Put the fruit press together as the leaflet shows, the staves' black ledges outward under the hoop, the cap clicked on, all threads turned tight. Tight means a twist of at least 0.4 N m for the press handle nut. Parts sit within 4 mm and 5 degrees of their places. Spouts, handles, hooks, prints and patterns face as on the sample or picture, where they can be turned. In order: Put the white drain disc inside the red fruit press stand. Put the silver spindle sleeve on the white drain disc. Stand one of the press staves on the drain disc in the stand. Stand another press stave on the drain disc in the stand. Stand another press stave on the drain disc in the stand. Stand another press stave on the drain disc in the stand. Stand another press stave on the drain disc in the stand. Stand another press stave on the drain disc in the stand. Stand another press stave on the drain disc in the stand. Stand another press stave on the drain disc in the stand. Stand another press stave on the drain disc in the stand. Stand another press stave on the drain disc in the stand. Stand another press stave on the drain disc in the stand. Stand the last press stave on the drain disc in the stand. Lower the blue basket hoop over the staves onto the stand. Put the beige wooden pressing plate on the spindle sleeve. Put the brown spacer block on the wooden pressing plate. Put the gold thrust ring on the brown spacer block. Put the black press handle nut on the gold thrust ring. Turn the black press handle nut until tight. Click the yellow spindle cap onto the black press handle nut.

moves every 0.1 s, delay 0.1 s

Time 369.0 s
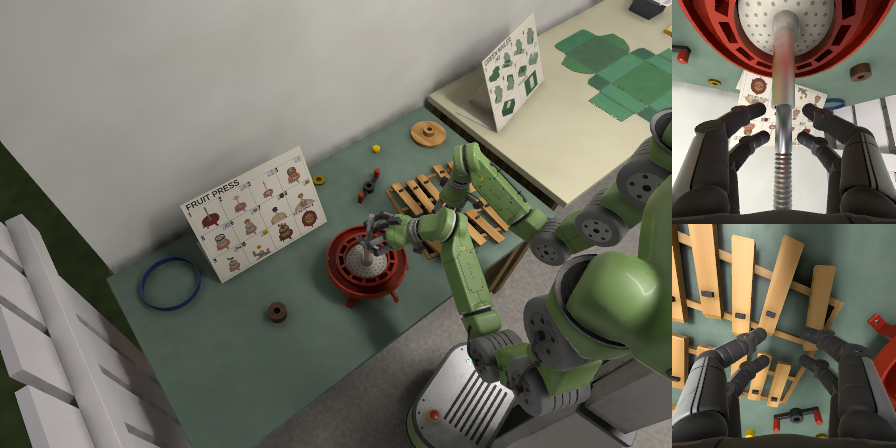C556 R586791450498600501429499430036t518474647i518526646m482526646r482474647e642750400 L525760418428562531460500409039t519528647i518472647m482474646r482526646e588743326

R496510477500502499500e501502496 L528483478497502501500e507503484
R496509479500502500500e505501492 L514489463494504503500
R497509480500502500500 L497492450493505504500
R497509483500502500500 L489493442499500503500
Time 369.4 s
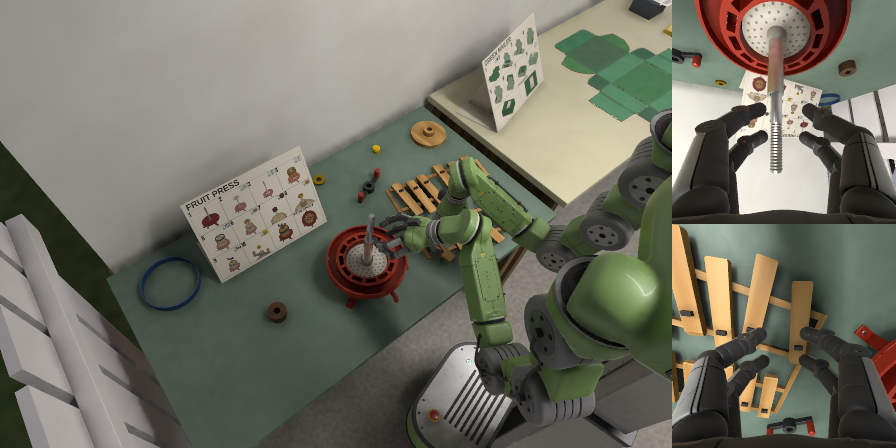C556 R584794442499600501427500432036t518474647i518526646m482526646r482474647e645751396 L531755406428562531455493411039t519527647i518472647m482473646r482527646e591744312

R497509486501502500500 L489493441507493501500
R498510489 L490492444512490500500
R499511492 L491492448513489500500
R500510496 L493493456512490500500
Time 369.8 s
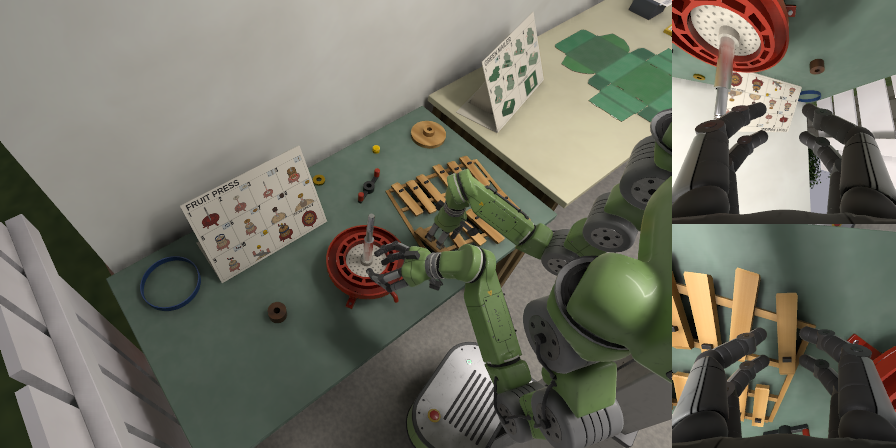C556 R583798437500600502425501433036t518474647i518526646m482526646r482474647e646751394 L526751381425558531463503407039t519527647i518472647m482473646r482527646e600741291

R500509498 L494495465511492501500
R500507499 L495496475508495501500
R500506500500500500500 L497498484505497500500
L498499492502498500500
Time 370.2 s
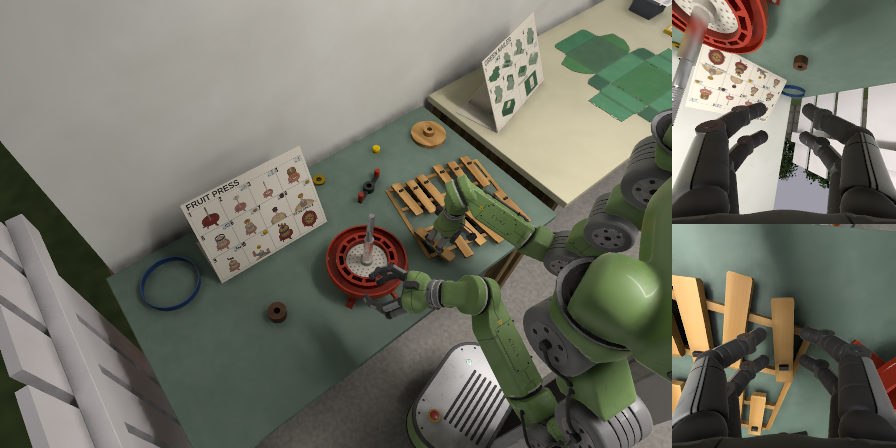C556 R583801436500600501425501433036t518474647i518526646m482526646r482474647e647751394 L523748367422554532473517405039t519527647i518472647m482473646r482527646e608737283

hold
hold
L501501500
hold
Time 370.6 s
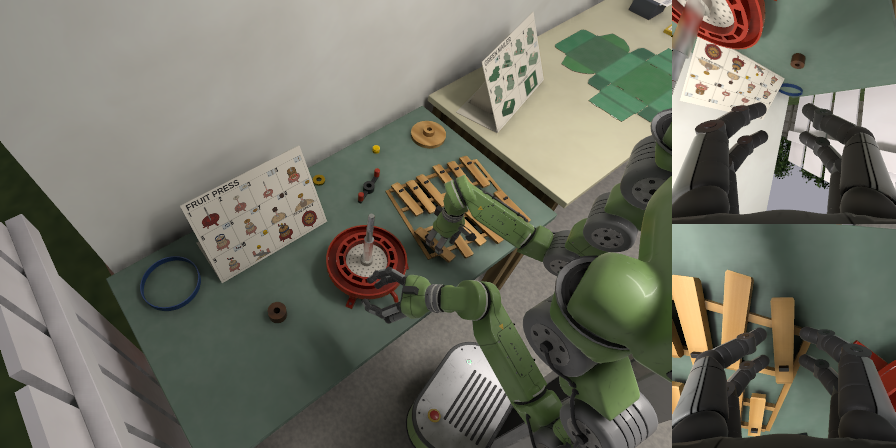C556 R583801436500600501425501434036t518474647i518526646m482526646r482474647e647751394 L522748366421553531474517405039t519527647i518472647m482473646r482527646e609737283

hold
hold
R501501499
hold
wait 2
